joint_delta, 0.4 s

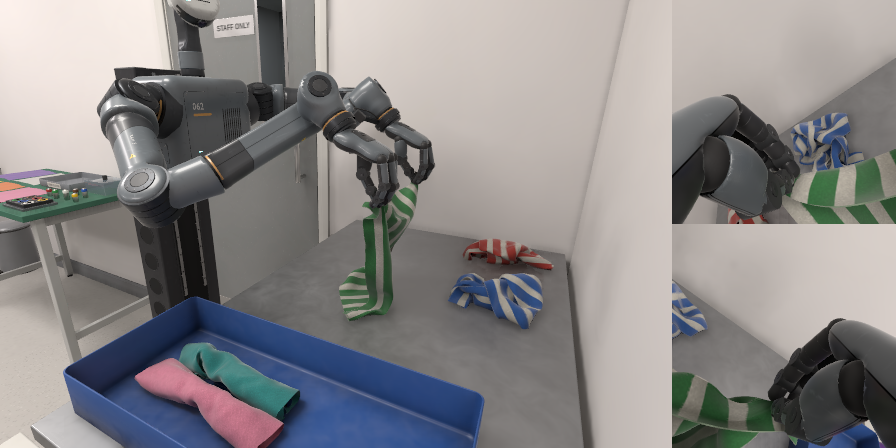R joints 46 36 -34 107 25 -92 52, 647 -126 1079, 10 0 -100, 99 -5 10, 0, tips 16 45 121, 24 57 124, 6 55 124, -13 52 121. L joints 76 55 -72 108 47 -76 80, 650 86 1079, 9 1 -100, -99 -8 -9, 0, tips 17 -50 119, 24 -56 124, 6 -58 125, -13 -52 121. Torso joints 691. Base. Camera 900 -758 1260, -45 83 -32, 88 48 0

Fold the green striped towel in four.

R479545554598535459483500t503517492i499487495m500494497r500500500 L531512523572512441531500t503484492i499514494m500510496r500499500 T504 B500500500
